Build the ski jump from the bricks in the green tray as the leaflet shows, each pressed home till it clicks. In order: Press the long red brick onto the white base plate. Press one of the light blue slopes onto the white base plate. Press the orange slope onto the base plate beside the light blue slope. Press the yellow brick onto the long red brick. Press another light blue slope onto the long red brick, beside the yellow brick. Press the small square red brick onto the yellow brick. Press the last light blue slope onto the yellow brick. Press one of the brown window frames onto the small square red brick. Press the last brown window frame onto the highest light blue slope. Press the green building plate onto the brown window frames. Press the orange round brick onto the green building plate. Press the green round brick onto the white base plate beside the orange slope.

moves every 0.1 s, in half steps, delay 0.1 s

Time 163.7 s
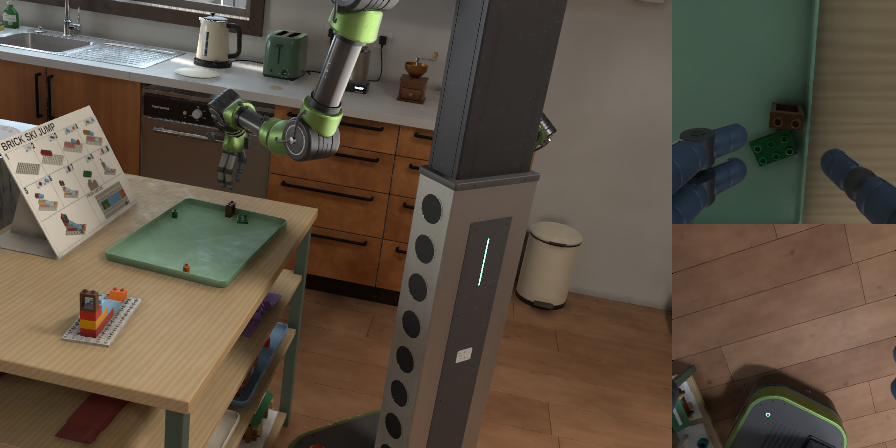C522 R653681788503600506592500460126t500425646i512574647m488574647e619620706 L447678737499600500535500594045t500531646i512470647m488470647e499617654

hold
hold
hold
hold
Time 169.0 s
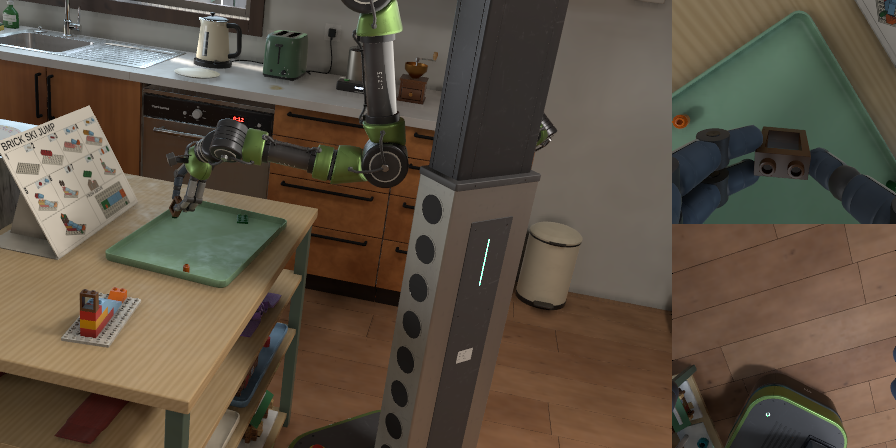C522 R653681788503600506592500460126t500425646i512574647m488574647e619620706 L423665651462592508444470577026t500521645i512479646m488478646e539619634

L449502328502440502500
L449502328502442502500
L449502328502444502500
L449500328502446500500
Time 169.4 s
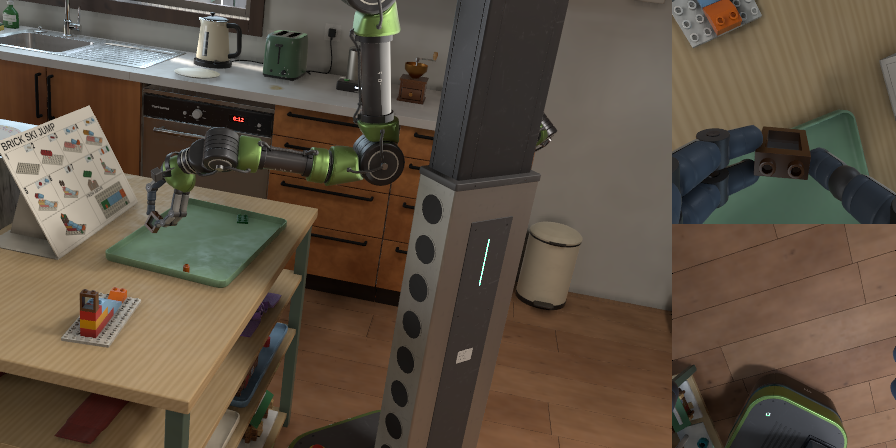C522 R653681788503600506592500460126t500425646i512574647m488574647e619620706 L416665628461592499425468558026t500521645i512479646m488478646e535619637

L449502328503448488500
L447502328508452473500
L445504330514456453500
L446508334519460442500
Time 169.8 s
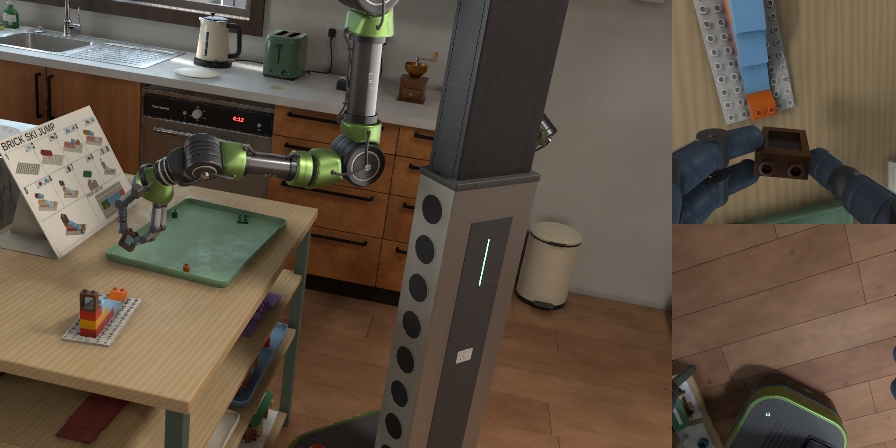C522 R653681788503600506592500460126t500425646i512574647m488574647e619620706 L409665602466594491411471535026t500521645i512479646m488478646e522621635

L453512349519466444500
L461516371516474454500
L474524408510482471500
L485530443505490486500
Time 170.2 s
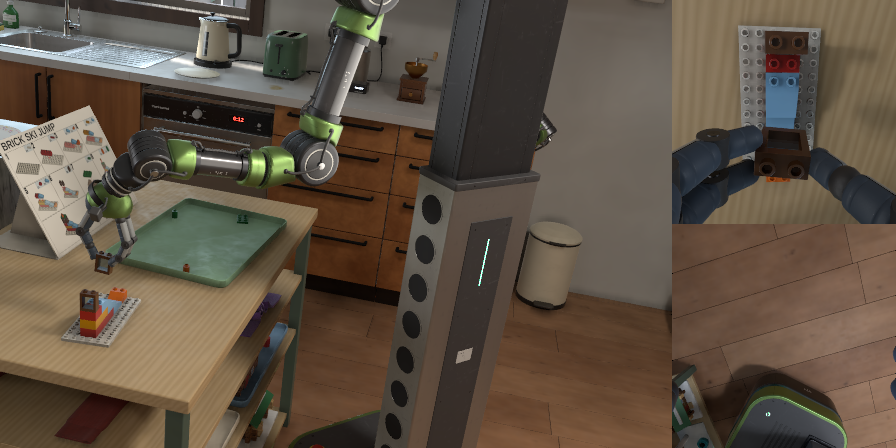C522 R653681787503600507592500460126t500425646i512574647m488574647e619620706 L401668578496600498401496515026t500521645i512479646m488478646e496618620

L496526472
hold
hold
hold
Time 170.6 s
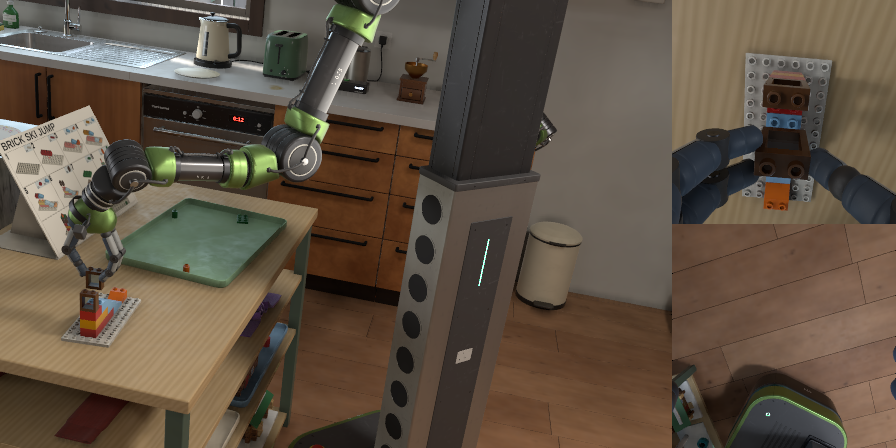C522 R653681787503600507592500460126t500425646i512574647m488574647e619620706 L400672571502600501401502510026t500521645i512479646m488478646e489615615

hold
hold
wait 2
L502500502
hold
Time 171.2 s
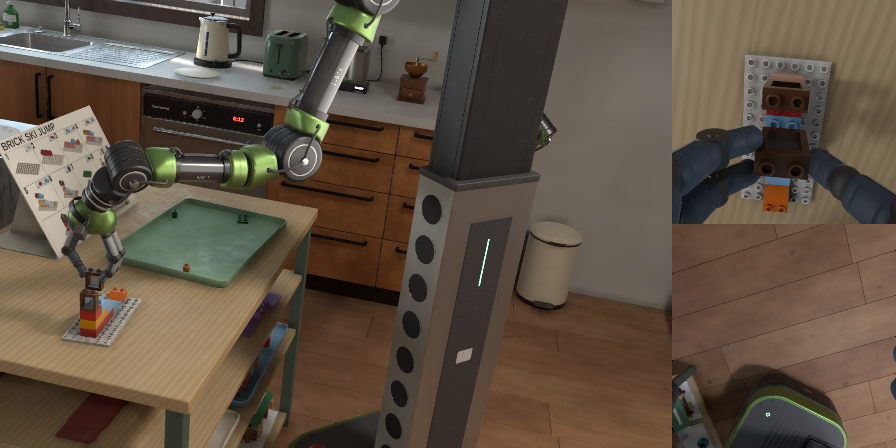C522 R653681788503600507592500460126t500425646i512574647m488574647e619620706 L400672570502600500401502510026t500521645i512479646m488478646e489615615

Lt500492498m500509497
hold
hold
L502514498
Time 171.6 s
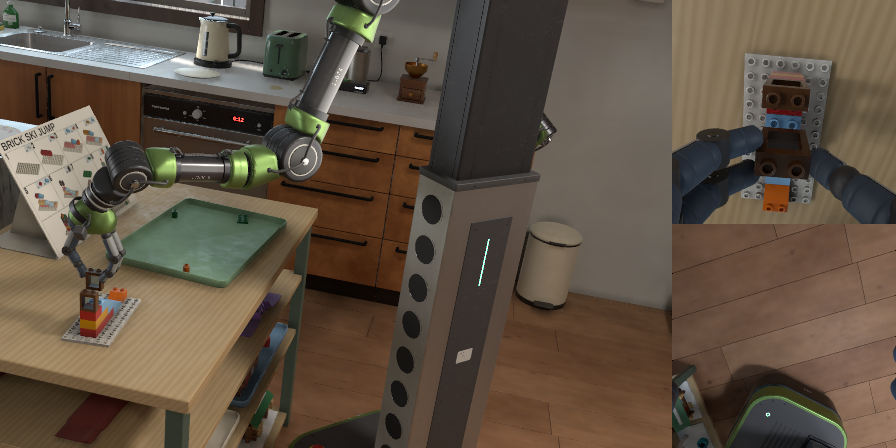C522 R653681788503600507592500460126t500425646i512574647m488574647e619620706 L400672571502600500401502510026t500522645i512479646m488479646e489615615

L504530498502498500500
L504534498
L502530498
L502520500500500500500
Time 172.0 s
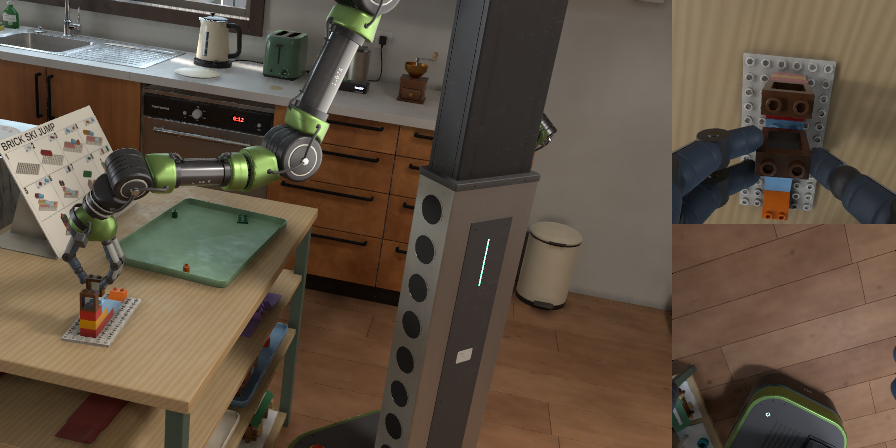C522 R653681788503600507592500460126t500425646i512574647m488574647e619620706 L400676571502600501400502510026t500522645i512479646m488479646e489615615

L500512500
L500508500
hold
hold
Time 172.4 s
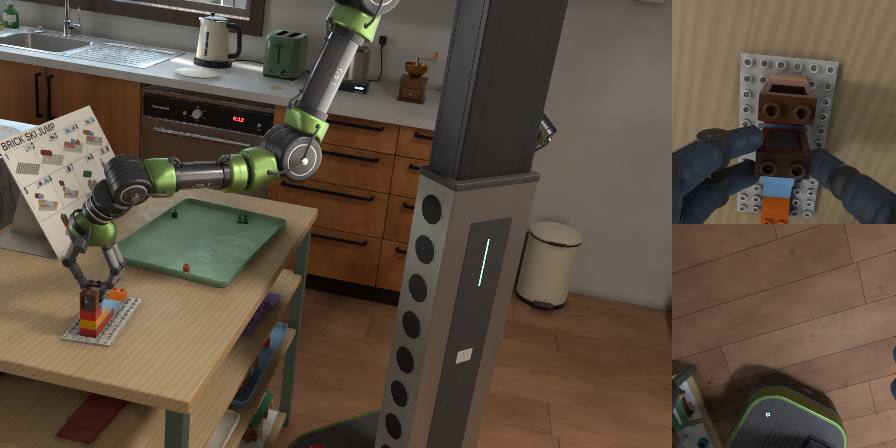C522 R653681788503600507592500460126t500425646i512574647m488574647e619620706 L400679571502600501400502510026t500522645i512479646m488479646e489615614

hold
hold
L504500498
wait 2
L502500498
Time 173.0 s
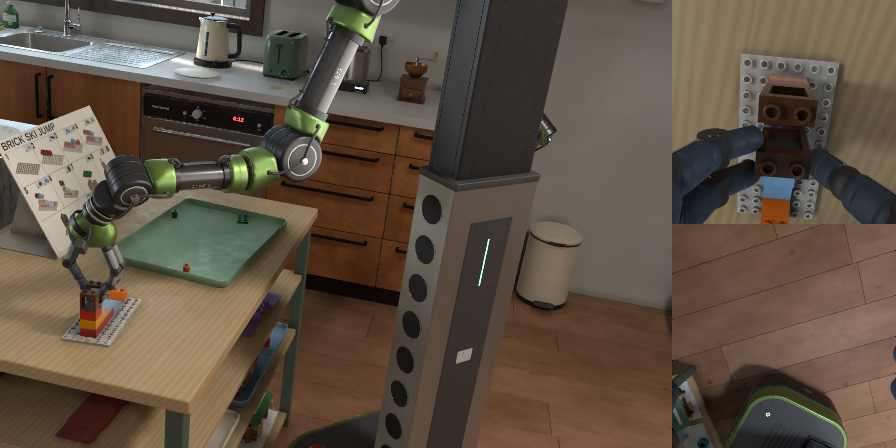C522 R653681788503600507592500460126t500425646i512574647m488574647e619620706 L400679570502600501400502510026t500522645i512479646m488479646e489615614

L502504498
L502506498
L502510500
L502512500
hold
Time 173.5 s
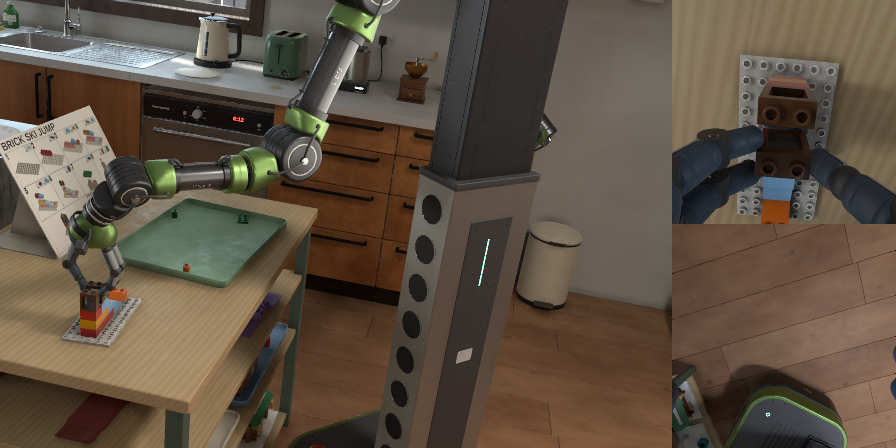C522 R653681788503600507592500460126t500425646i512574647m488574647e619620706 L400679570502600501400502510026t500522645i512479646m488479646e489615614

hold
L500502500
L500500500
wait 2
L502500500
hold
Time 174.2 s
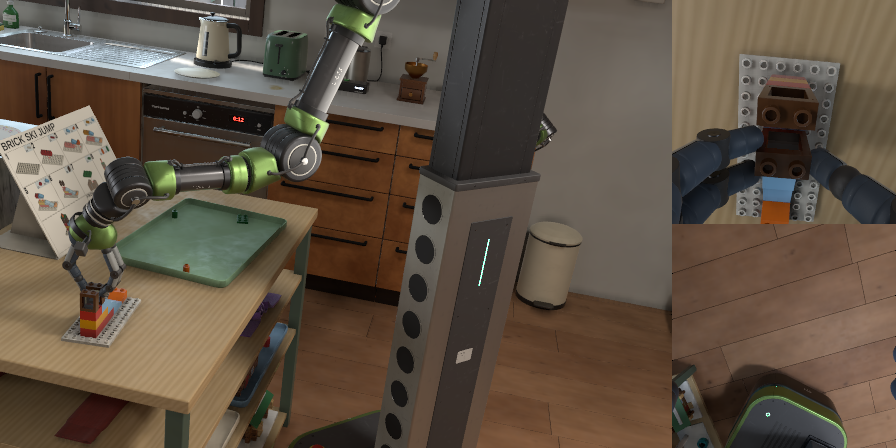C522 R653681788503600507592500460126t500425646i512574647m488574647e619620706 L400680570502600501400502510026t500522645i512479646m488479646e489615614

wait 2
L502498500t500496499i500503500m500504499
Lt500500501i500501500m500501500
Lt500502500i500499500m500498500
Lt500503500i500497500m500497500
L500498498i500496500m500497500
Lt500502500
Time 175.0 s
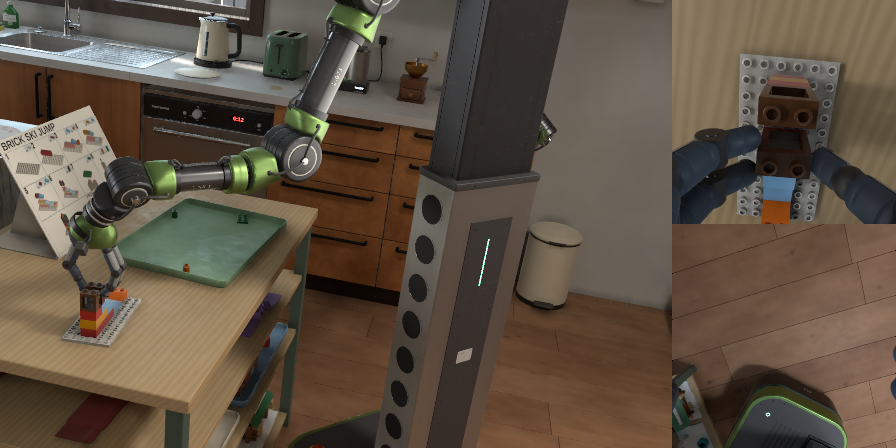C522 R653681788503600507592500460126t500425646i512574647m488574647e619620706 L400680571502600501400502510031t500525646i512477647m488477646e489615614

L500498498t500502500
Lm500499500
Li500499500m500498500
Lt500501500
L502492500
L502486500
L502480500
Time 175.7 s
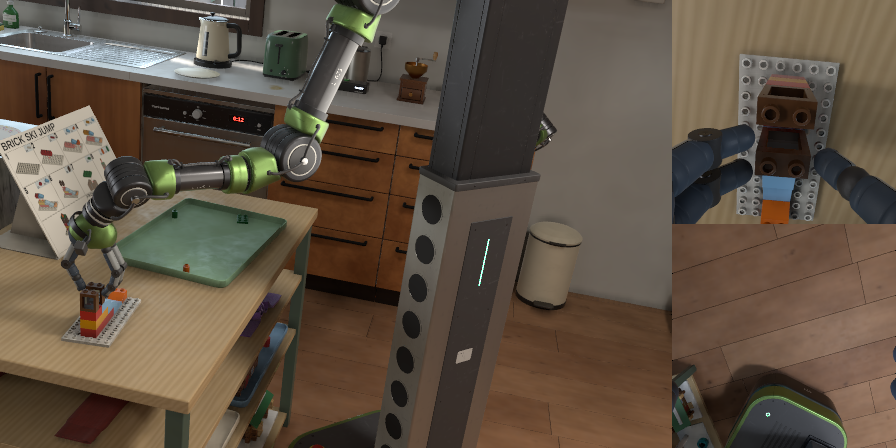C522 R653681788503600507592500460126t500425646i512574647m488574647e619620706 L400679570502600501400502510036t500527646i512474647m488474646e489615614

L502478500
L502476498
L502478498t500497500i500503500m500503500
L502482500500500502500t500497499m500501500
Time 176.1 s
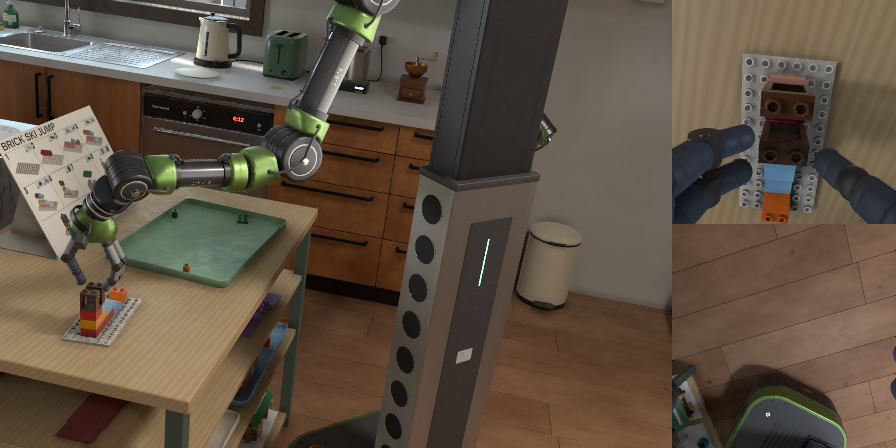C522 R653681788503600507592500460126t500425646i512574647m488574647e619620706 L400676570502600501400502510037t500527646i512474647m488474646e489615615

L504490500500498504500t500498500m500502500
Lt500497499i500502499m500501500
L504498500t500494499i500504499m500504500
L502498500498500502500t500499500i500501500m500501500
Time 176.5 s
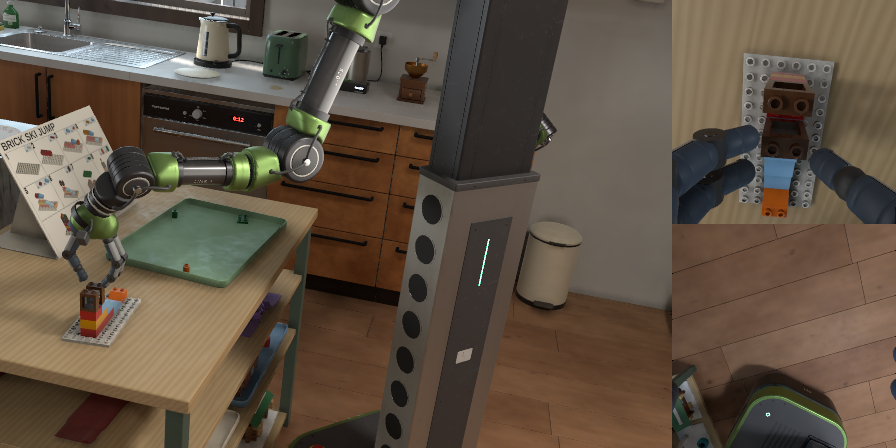C522 R653681788503600507592500460126t500425646i512574647m488574647e619620706 L400675570501600501400501509031t500524645i512477646m488476646e490615615

Lt500498501i500503501m500503501
Lt500497501i500503501m500504501
L502500500500500500500i500504500
Lt500495500i500506500m500506500
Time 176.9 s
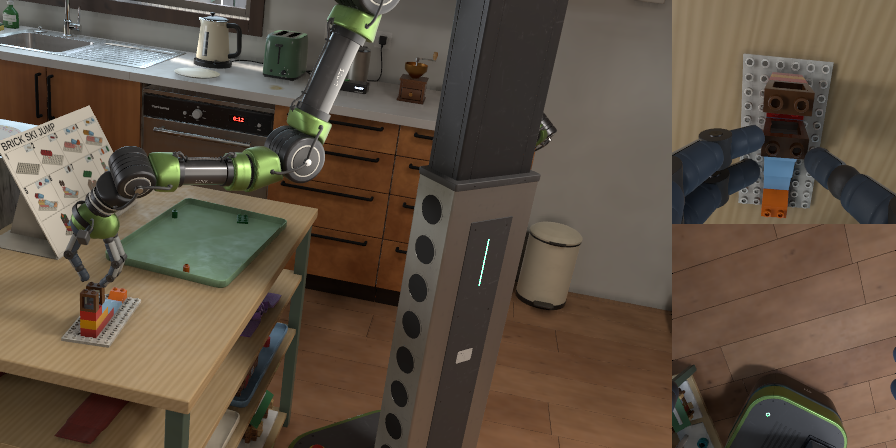C522 R653681788503600507592500460126t500425646i512574647m488574647e619620706 L400674571500600500400500509024t500520646i512480647m488479647e490616615

Lt500495500i500505500m500506500
Lt500495500i500505500m500506500
Lt500495500i500505500m500506500
Lt500495500i500505500m500506500
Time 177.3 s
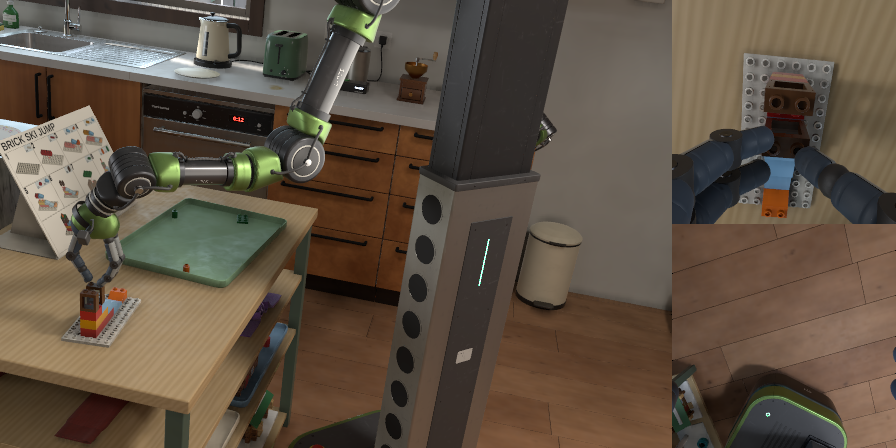C522 R653681788503600507592500460126t500425646i512574647m488574647e619620706 L400675571500600500400500509011t500514646i512486647m488486647e490616615

Lt500495500i500505500m500506500
Lt500495500i500506500m500506500
Lt500501500i500506500m500506500
Lt500499499i500501499m500502499
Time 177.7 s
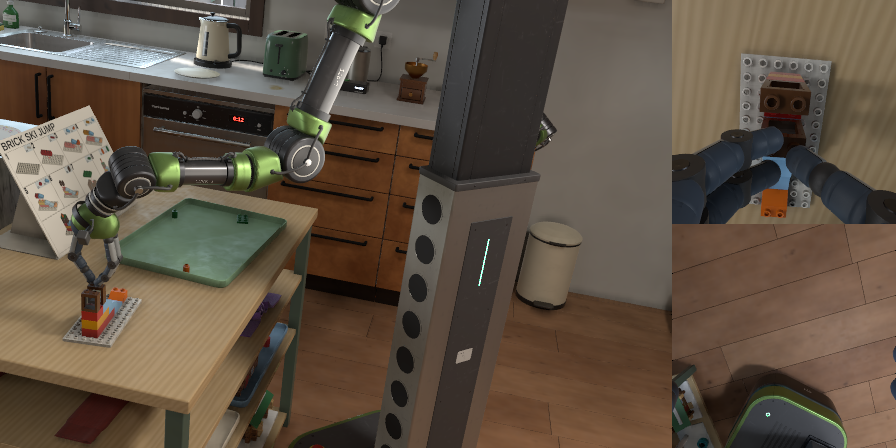C522 R653681788503600507592500460126t500425646i512574647m488574647e619620706 L400674571500600500400500509000t500509646i512492647m488492647e490616615

Lt500495498i500503498m500504498
L502504498t500491497i500504498m500505497
L502508498t500492497i500505498m500505498
L500512498t500494497m500505498
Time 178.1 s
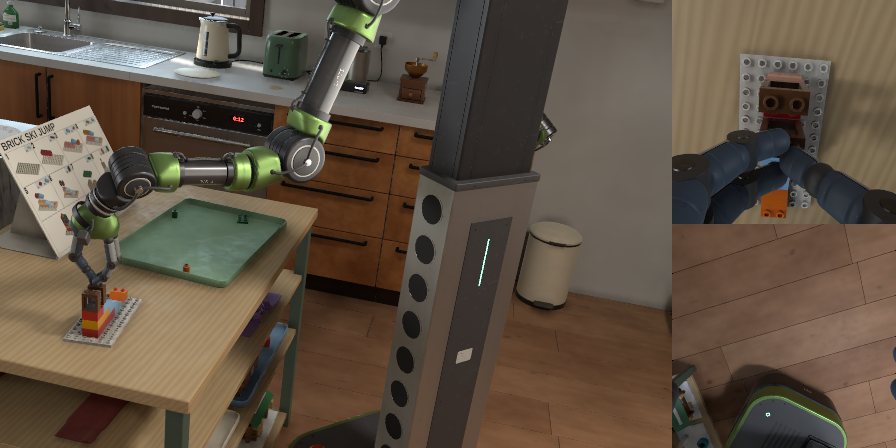C522 R653681788503600507592500460126t500425646i512574647m488574647e619620706 L400675571500600500400500509000t500505644i512495645m488496646e490616615

L502514500t500497499i500502499m500503499
L502514500t500495498i500505498m500505498
hold
L504502500
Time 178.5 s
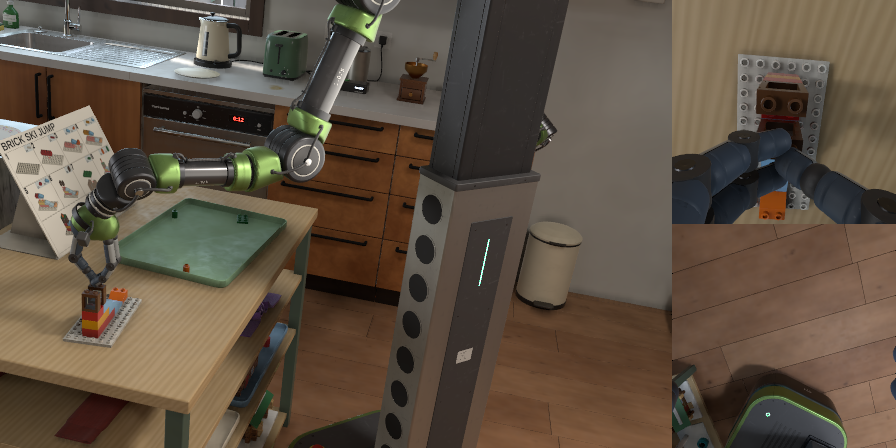C522 R653681788503600506592500460126t500425646i512574647m488574647e619620706 L400675571499600500400499509000t500503643i512496645m488496646e490615615

L504492500
L504490500
Lt500497499i500502499m500503499
Lt500501501i500499501m500500501
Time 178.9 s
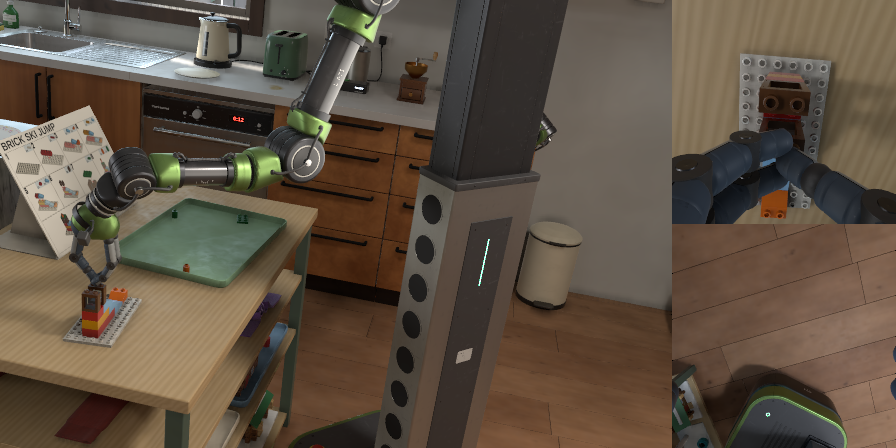C522 R653681787503600507592500460126t500425646i512574647m488574647e619620706 L400675571500600500400500509000t500504643i512496645m488497645e490616615

L502496500m500500501
Lm500501499
Lt500499500i500501500m500502499
L500496498
L500482498
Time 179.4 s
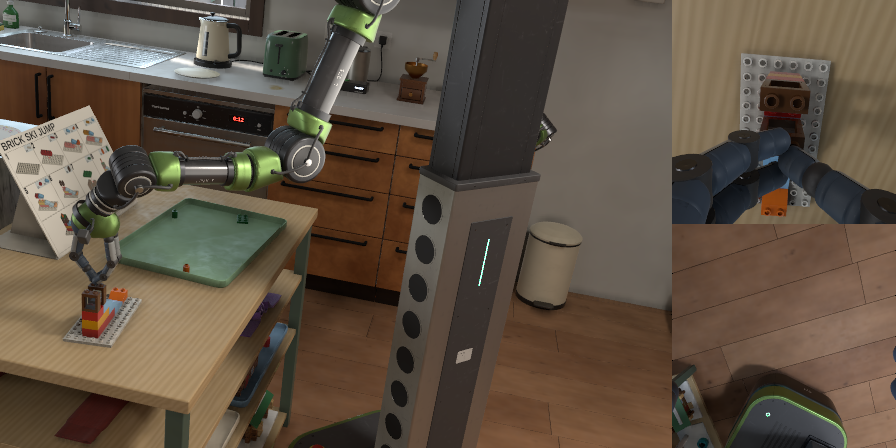C522 R653681788503600507592500460126t500425646i512574647m488574647e619620706 L400674571500600500400500509000t500505644i512495646m488496646e490616615

L500466498
L502448500
L502438500
L502440500
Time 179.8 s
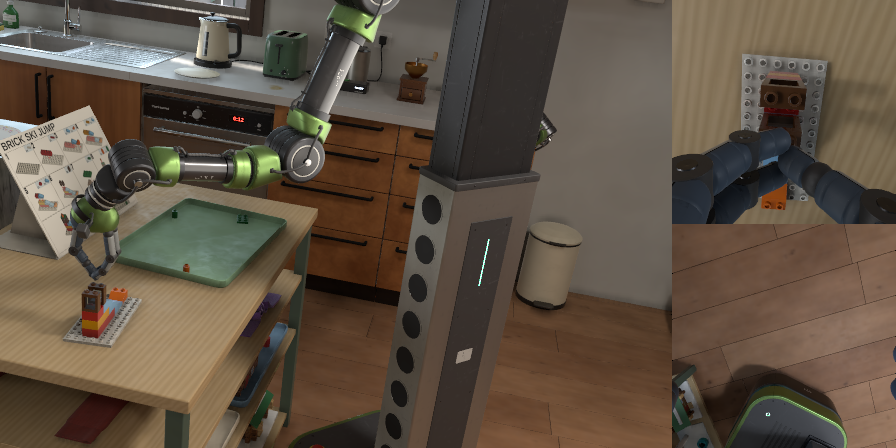C522 R653681787503600507592500460126t500425646i512574647m488574647e619620706 L400670570500600500400500509000t500505645i512495646m488496646e490616615

L502450500
L502466498
hold
hold
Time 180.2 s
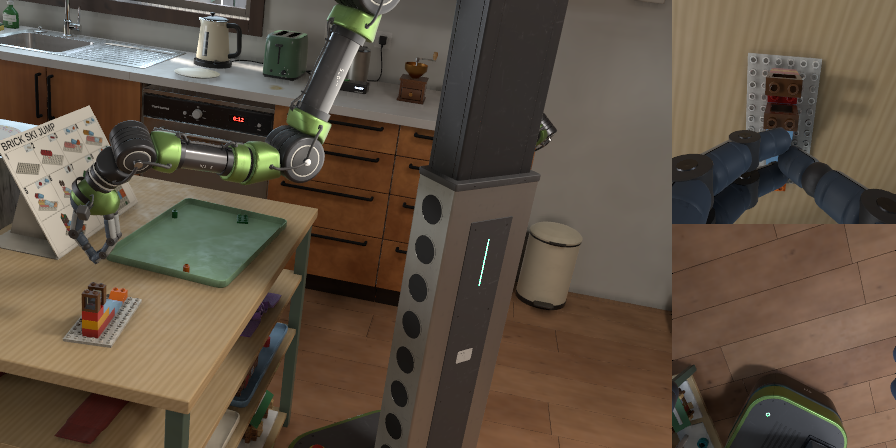C522 R653681788503600507592500460126t500425646i512574647m488574647e619620706 L400662571500600500400500509000t500505645i512495646m488496646e490615615

hold
hold
hold
Lt500509503i500491503m500491503
Lt500525508i500474507m500474507
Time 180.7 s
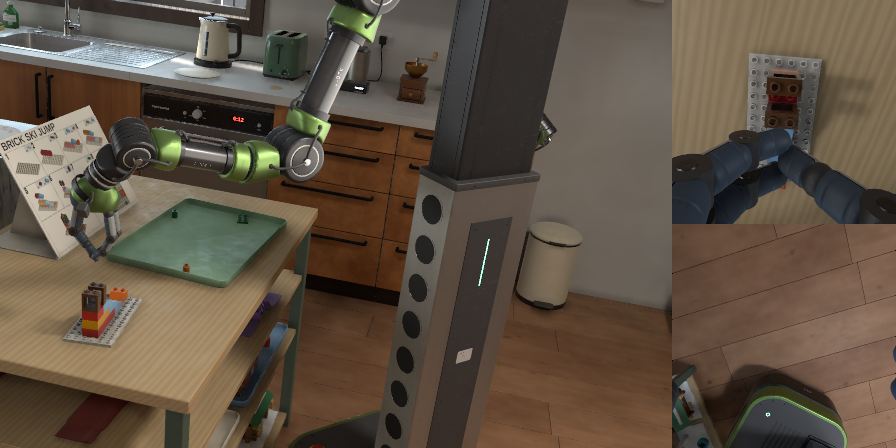C522 R653681788503600507592500460126t500425646i512574647m488574647e619620706 L400661570500600500400500509000t500506645i512494647m488495647e490615615

Lt500555505i500450505m500446505
Lt500557500i500446500m500442499
Lt500539496m500457495
Lt500525493i500475494m500474493
